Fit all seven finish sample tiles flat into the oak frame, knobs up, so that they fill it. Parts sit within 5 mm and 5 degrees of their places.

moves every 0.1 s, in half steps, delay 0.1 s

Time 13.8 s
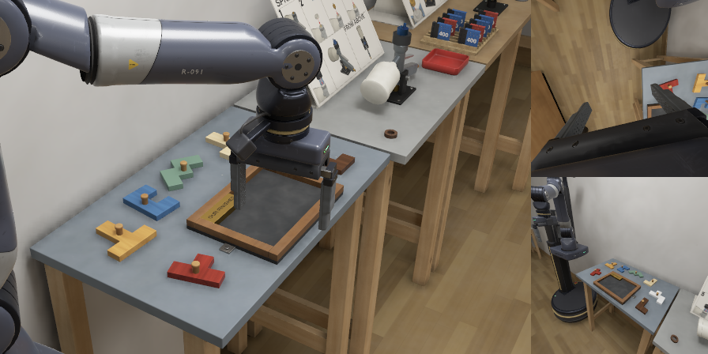C533 R507646448500600500408500538110e430567421

hold
B500499501
B500495505
B499491511
B498486517
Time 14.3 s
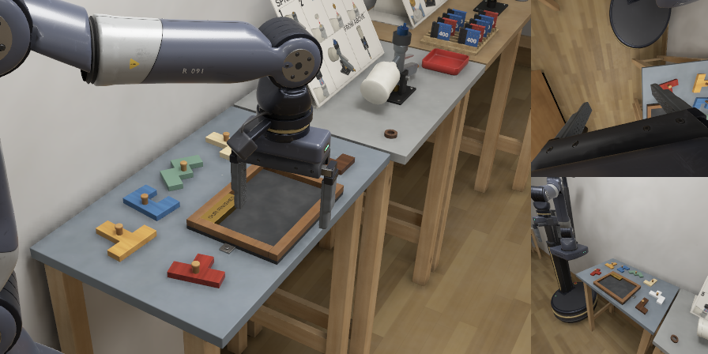C533 R508646449500600500407500537110e431567420

B498481522
R501500499 B498477527
B498473532
B498468538
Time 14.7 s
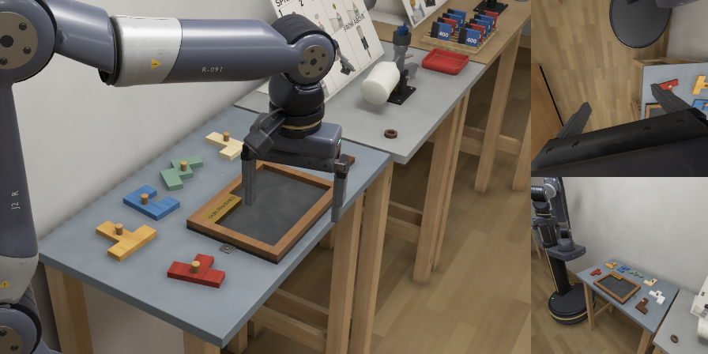C533 R512646452500600500404500529110e439567418

B497464542
B497460547
B497457552
B497453556
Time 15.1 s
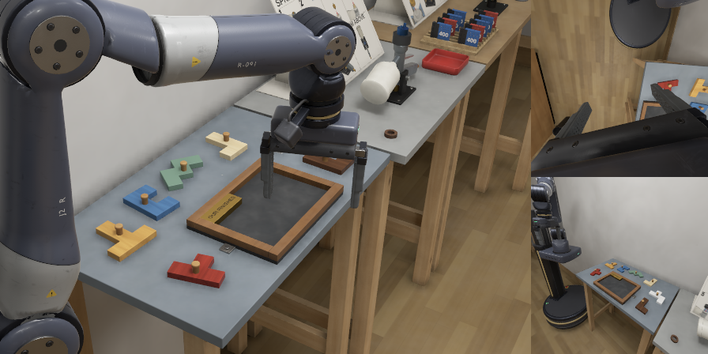C533 R521646461500600500401500513110e452567415

B497449560
B497446563
B497443567
B497441570
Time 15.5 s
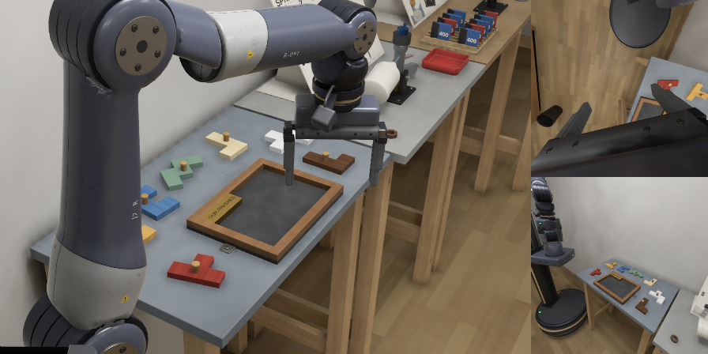C533 R528646471500600500400500496110e469567414

B498438574
B498436576
B497433579
B497432580
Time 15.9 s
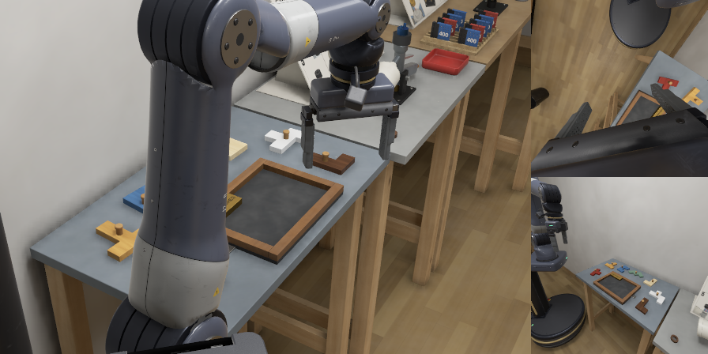C533 R534646487500600500404500473110e491567418

B497431581
B497430583
B498428586
B498429584
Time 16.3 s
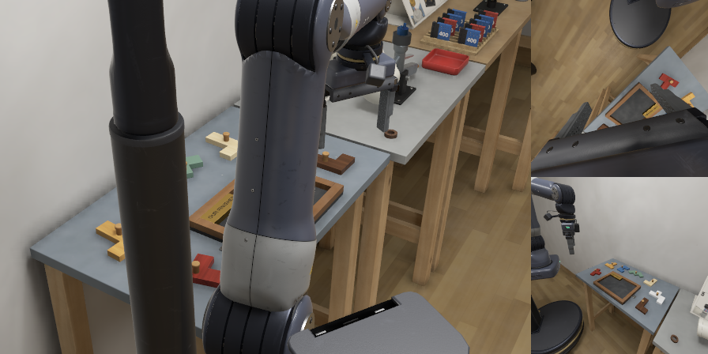C533 R537646508500600500415500447110e512567428

B497428584
B497427586
B498429584
B498430583
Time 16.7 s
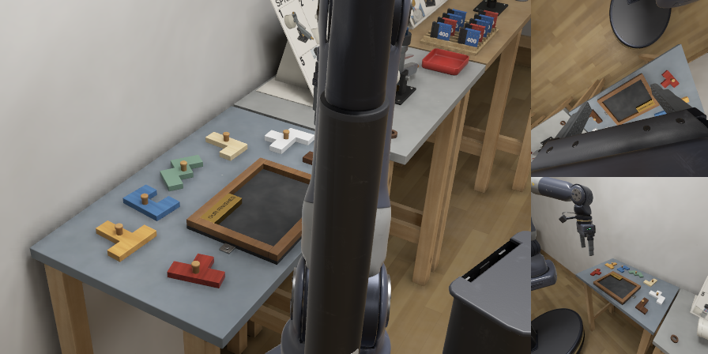C533 R535646525500600500430500429110e531567443

B498431582
B497431581
B497433579
B497436576
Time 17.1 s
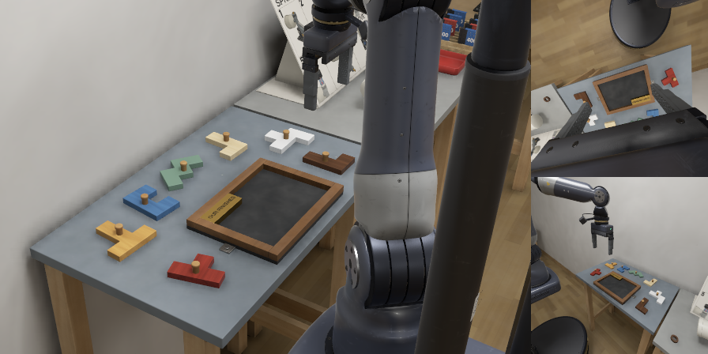C533 R527646544500600500452500412110e545567462

B497437575
B497440571
B498443568
B498444566
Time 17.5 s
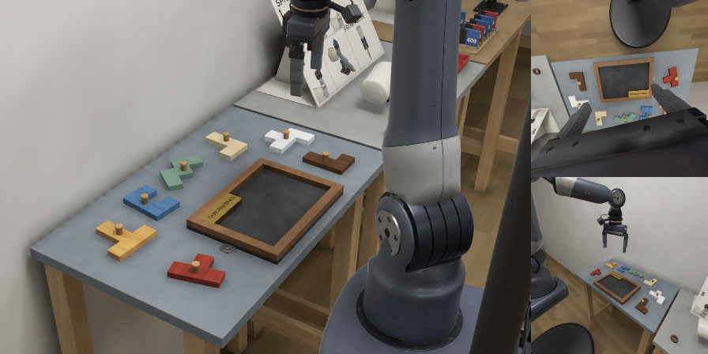C533 R518646557500600500472500404110e552567481

B497448561
B497451558
B497456553
B497460547
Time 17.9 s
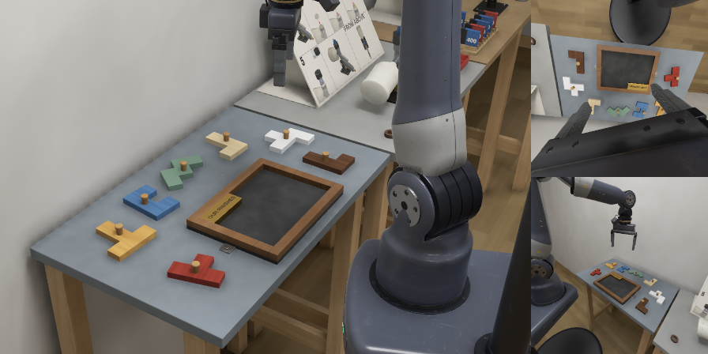C533 R510646565500600500487500401110e555567497

B497463544
B497467539
B498471534
B498476528
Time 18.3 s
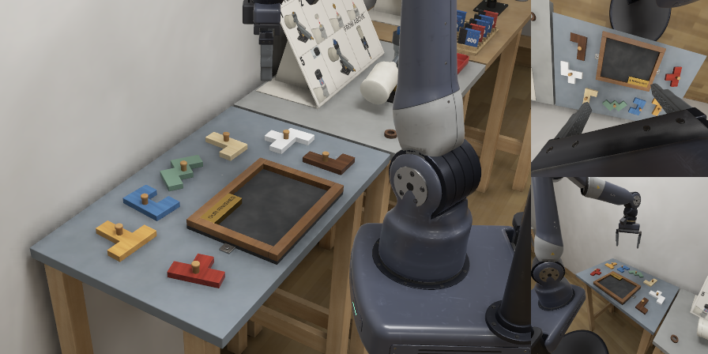C533 R502646570500600500499500400110e556567508

B498481523
B499485519
B499489513
B499494507
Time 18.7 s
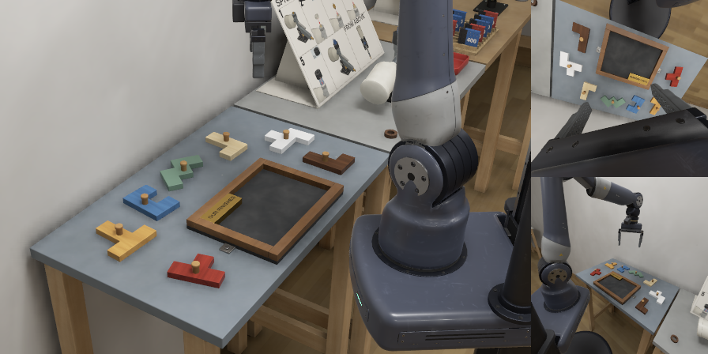C533 R498646572500600500505500400110e556567514

hold
hold
hold
hold
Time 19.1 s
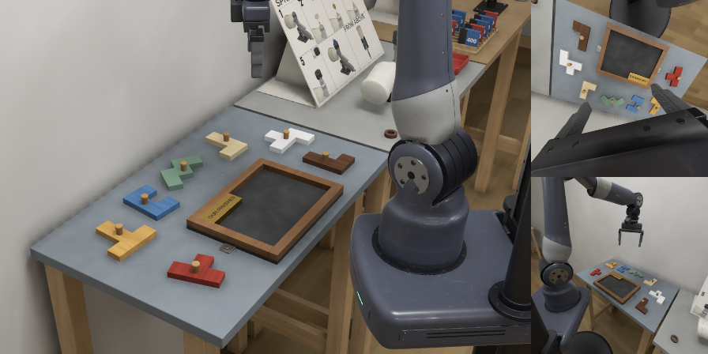C533 R498646572500600500506500400110e556567514

R491504497500508500460
R479510493500516500460
R463522489500526500460
R452534487500534500460
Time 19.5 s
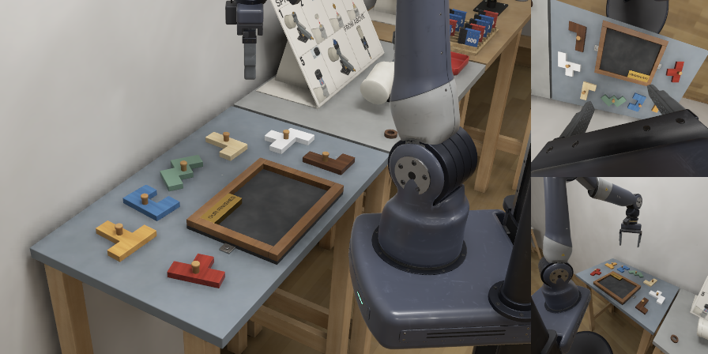C533 R492649570500600500490500400085e553568515

R445546486500538500460
R442552486500542500460
R440558484501544501500
R440562484500544503500
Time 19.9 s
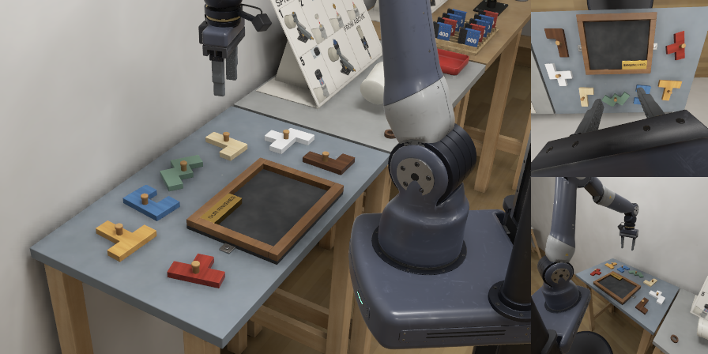C533 R481660567501600500463501407054e543571520

R440566484499542501500
R440570484500544500500
R440572484501544501500
R442572483500542503500
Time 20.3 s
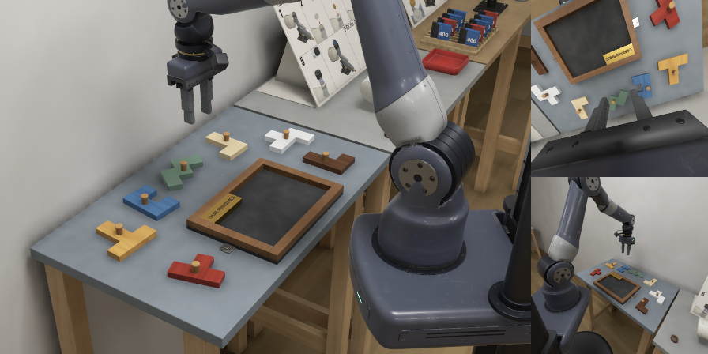C533 R467675564501600500435501424041e530577524

R440576484500544503500
R440578484501544501500
R443580484500542500500
R443580484499542501500
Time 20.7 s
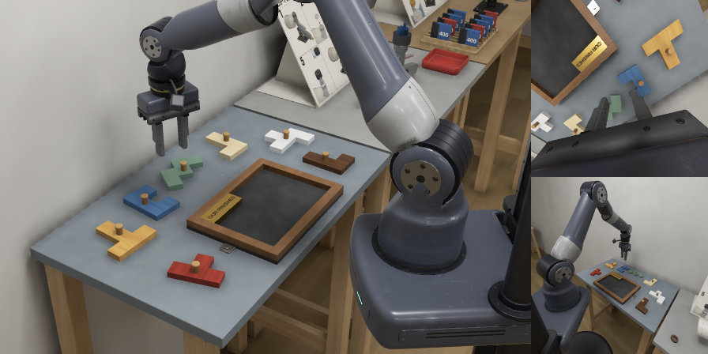C533 R454693561501600500414501450041e516588528

R445578486500540503500
R453568488501536501500
R466552489501526501500
R479538493501518501500
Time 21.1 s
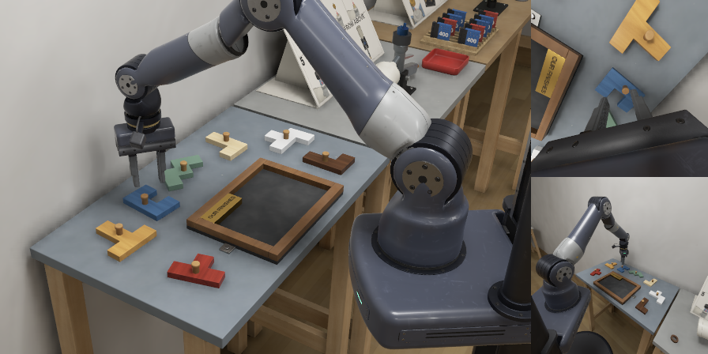C533 R443708558500600501403501474041e505599529

R491518497
R499504499499502501500
hold
hold
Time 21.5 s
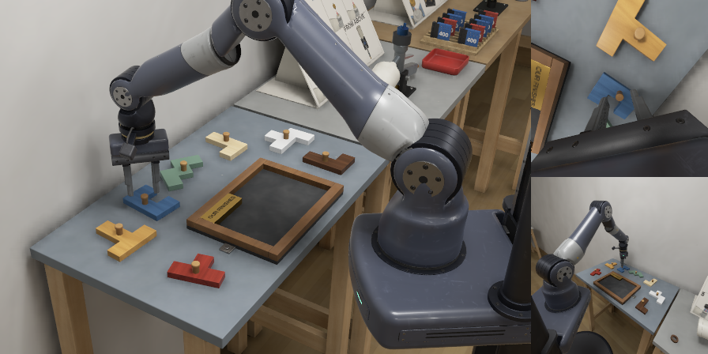C533 R442711557500600500402500478041e503601529

hold
hold
hold
R503496500
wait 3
R500504503
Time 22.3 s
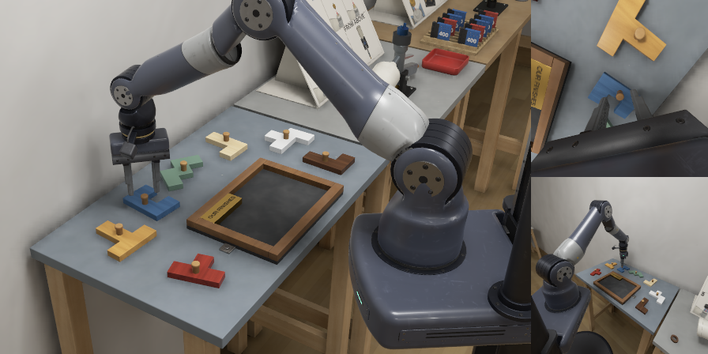C533 R442710557500600500402500478041e503601529

R500510506
R502520507
R501526504
R501524501
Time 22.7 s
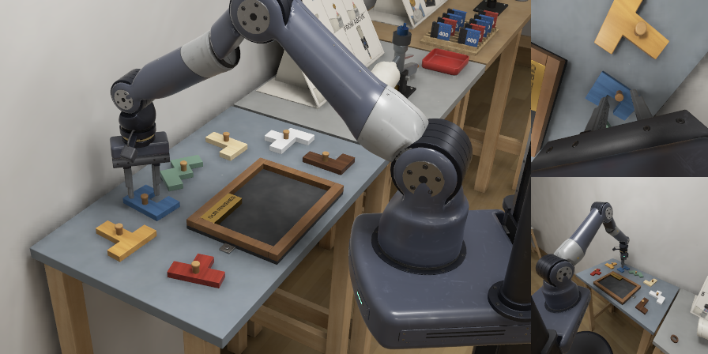C533 R441714559500600500402500478041e502604531

R501518501
R501510501
hold
hold
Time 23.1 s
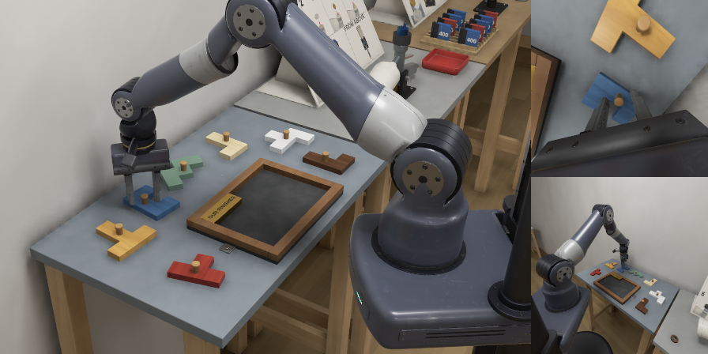C533 R441717559500600500402500478041e501605531

R503498500500500500460
hold
hold
R501498499
hold
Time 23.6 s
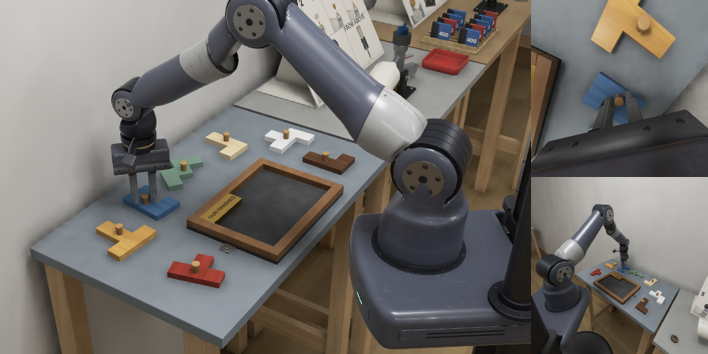C533 R441717559500600500402500478015e501605531

hold
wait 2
R503482500
R504464499500498500500
R518448493500488500500
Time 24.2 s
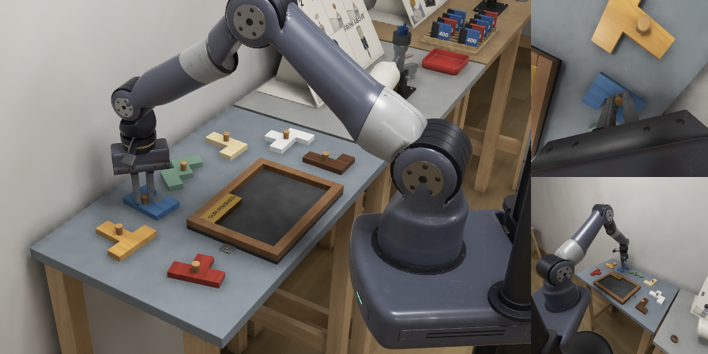C533 R442713559500600500403500478015e502603531

R537442488500476500500
R560444480500460500500
R577456474500446500500
R588472469500438500500
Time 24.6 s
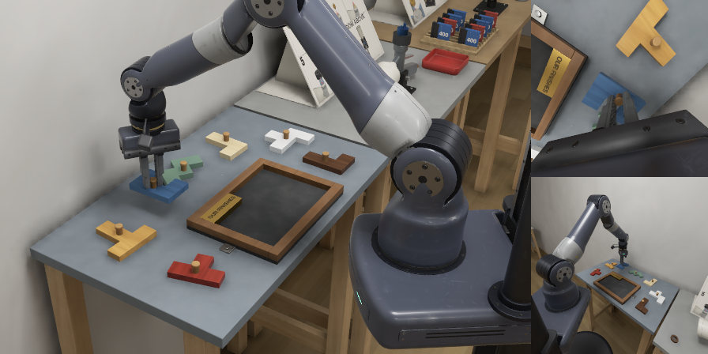C533 R451703555499600500410500456015e512590527

R597484466501434499500
R598494464501432499500
R597498466499432499500
R600498466499430499500
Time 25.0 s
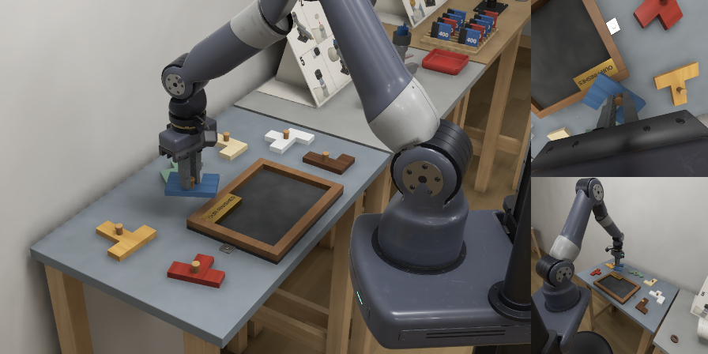C533 R472701548499600501443500418015e525579522

R600498466500430497500
R598498467501432499500
R596498467500432500500
R588500469499438499500
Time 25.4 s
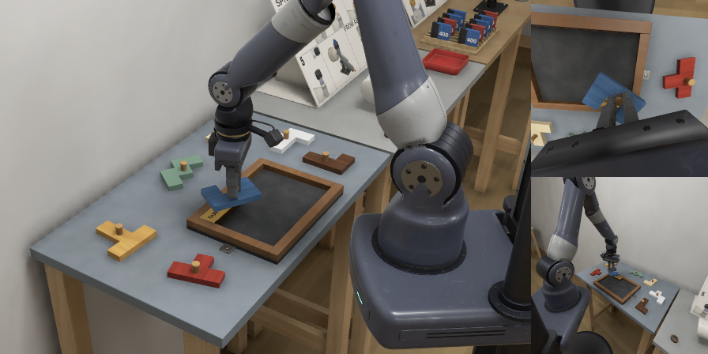C533 R496701539499600500500500400015e538572517

R579504473500446497500
R562512479501456499500
R539520485500472500500
R521530493499486499500
